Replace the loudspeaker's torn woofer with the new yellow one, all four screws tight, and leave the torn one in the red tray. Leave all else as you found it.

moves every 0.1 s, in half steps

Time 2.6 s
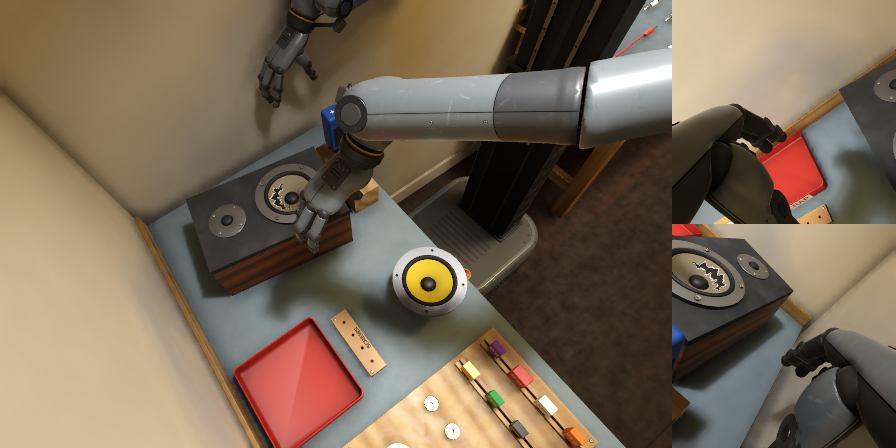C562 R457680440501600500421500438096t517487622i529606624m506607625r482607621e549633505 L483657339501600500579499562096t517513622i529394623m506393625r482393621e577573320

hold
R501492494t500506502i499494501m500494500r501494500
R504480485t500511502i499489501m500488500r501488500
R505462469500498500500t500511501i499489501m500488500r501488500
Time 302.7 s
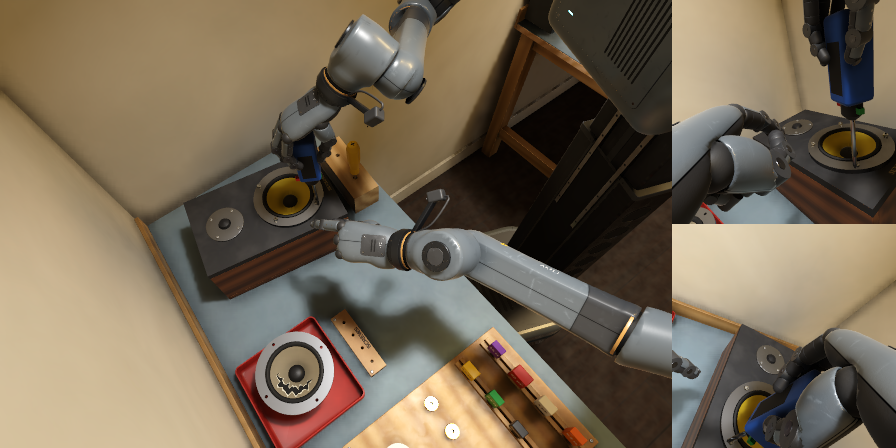C562 R474651365499600500402499482029t518529622i525568624m506580625r485578620e531635448 L489676340473584547595530502000t535422594i530390621m506460565r487462559e600628270

hold
hold
hold
hold
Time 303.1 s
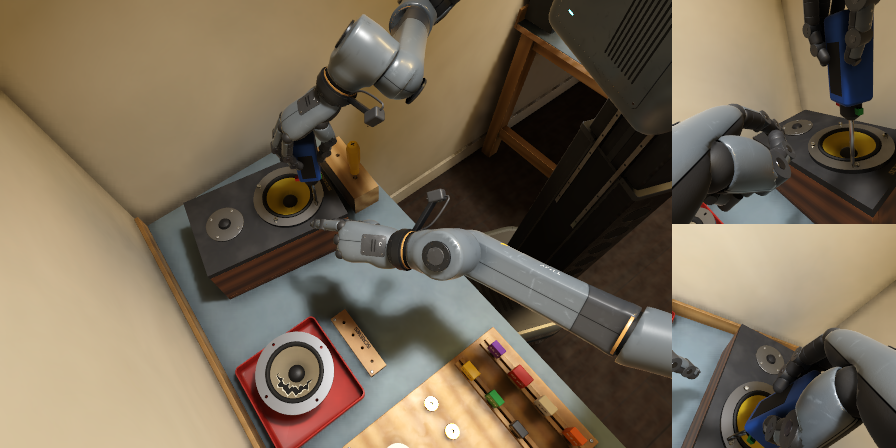C562 R474651365499600500402499482029t518529622i525568624m506580625r485578620e531635448 L489676340473584547595530502000t535422594i530390621m506460565r487462559e600628270

hold
R500510502
hold
hold
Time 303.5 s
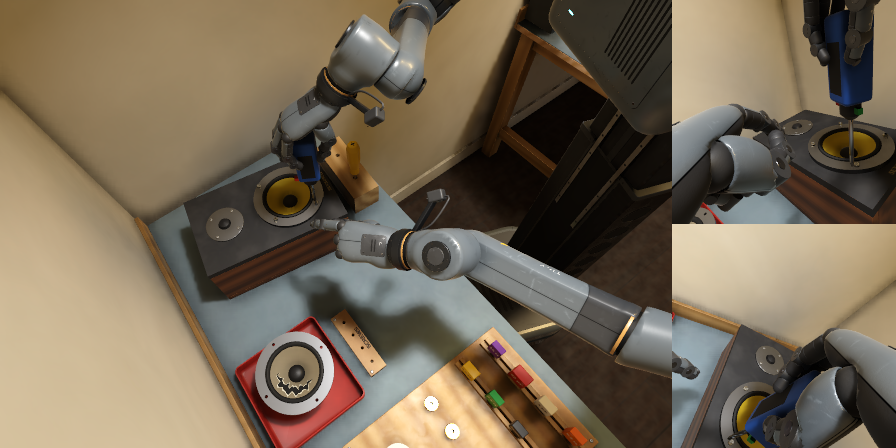C562 R474651365499600500402498482029t518529622i525568624m506580625r485578620e531635448 L489676340473584547595530502000t535422594i530390621m506460565r487462559e600628270

R500502502
R500498502
R500496500
hold
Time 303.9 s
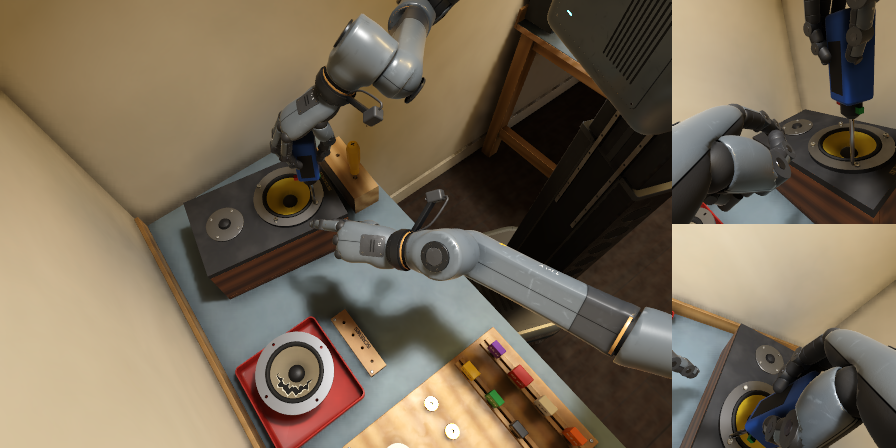C562 R474651365499600500402499482029t518529623i525568624m506580625r485578620e531635448 L489676340473584547595530502000t535422594i530390621m506460565r487462559e600628270

hold
hold
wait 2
R502498500
R504498499
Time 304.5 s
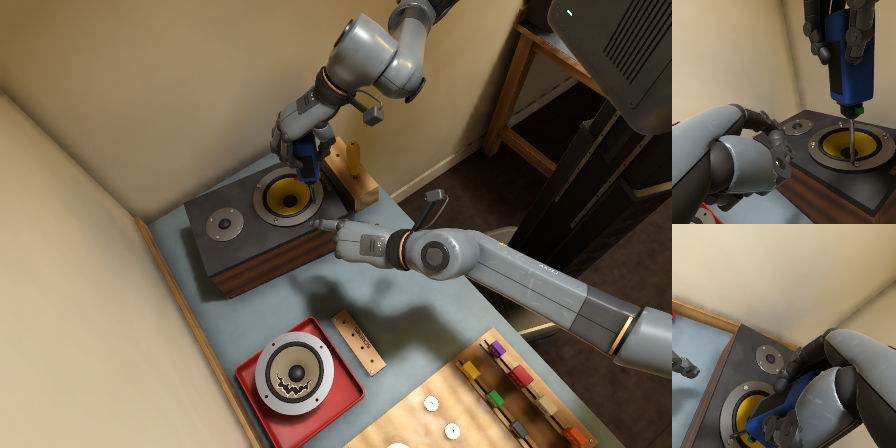C562 R474651365499600500402499482029t518529623i525568624m506580625r485578620e531635448 L489676340473584547595530502000t535422594i530390621m506460565r487462559e600628270

hold
hold
hold
R502488502
R500476502
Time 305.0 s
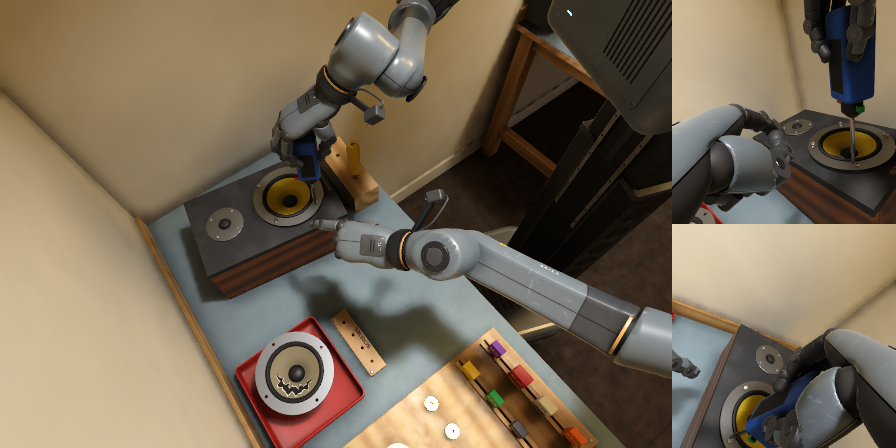C562 R474649365499600500402499482029t518529623i525568624m506580625r485578620e531635448 L489676340473584547595530502000t535422594i530390621m506460565r487462559e600628270

R492468503
R481470505
R456480516
R433492526
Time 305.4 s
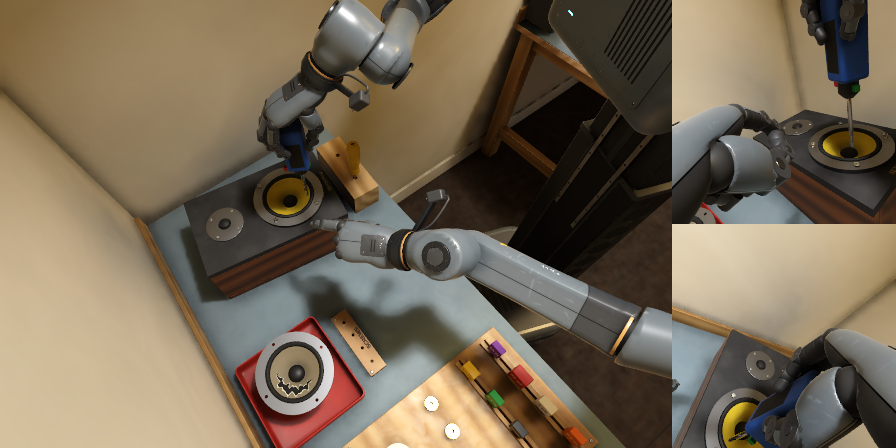C562 R467645367500600500402500482029t518529623i525568624m506580625r485578620e528633447 L489676340473584547595530502000t535422594i530390621m506460565r487462559e600628270

R422498530
R422498530e481476507
R424496527e479474506
R427496527e482476501
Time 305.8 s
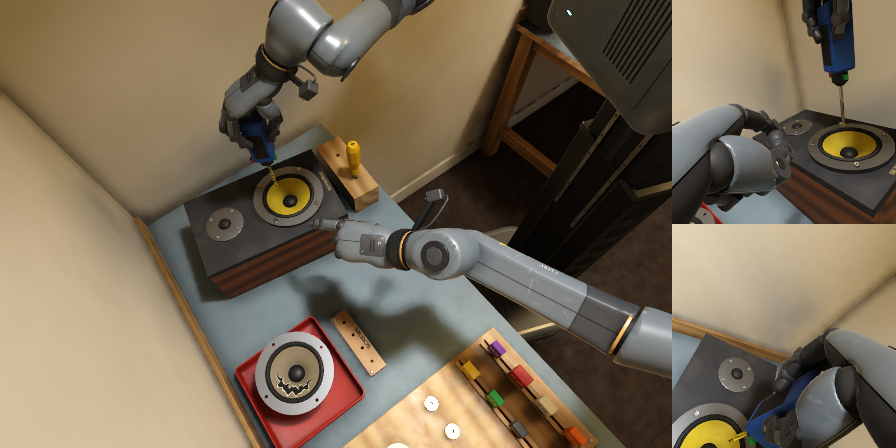C562 R450645373500600500402500482029t518529623i525568624m506580625r485578620e524628448 L489676340473584547595530502000t535422594i530390621m506460565r487462559e600628270

R437496523e486480498
R450496519e487484498
R475498510i500491498m500485496
hold
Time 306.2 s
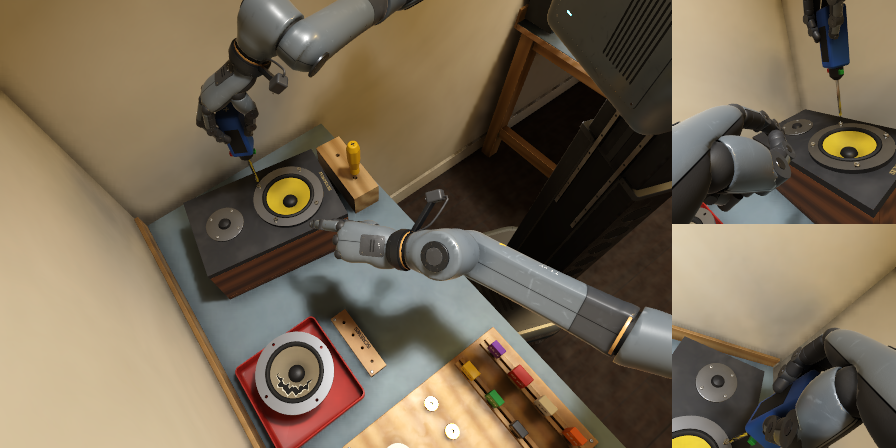C562 R441645377500600500402500482029t518529623i525569624m506580625r485578620e521624447 L489676340473584547595530502000t535422594i530390621m506460565r487462559e600628270

R502496500
hold
R502500500
R500506500
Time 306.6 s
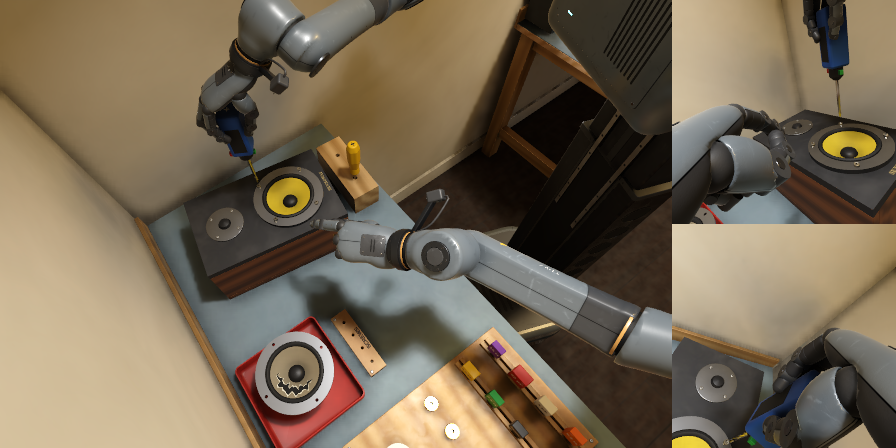C562 R441645376500600500402500482029t518529623i525569624m506580625r485578620e521624447 L489676340473584547595530502000t535422594i530390621m506460565r487462559e600628270

R498514500
R498516500
R500514500
R502512500
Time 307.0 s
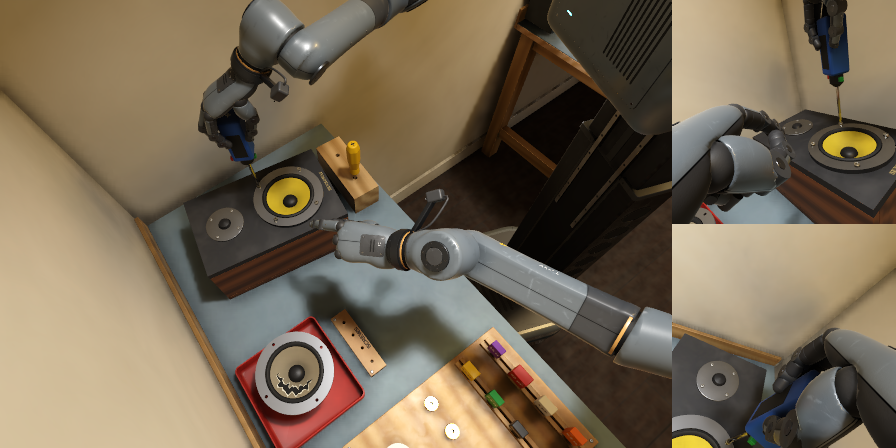C562 R441649376500600500402500482029t518529623i525569624m506580625r485578620e522625447 L489676340473584547595530502000t535422594i530390621m506460565r487462559e600628270

R502514500
R500518500
R502526502
R500528502
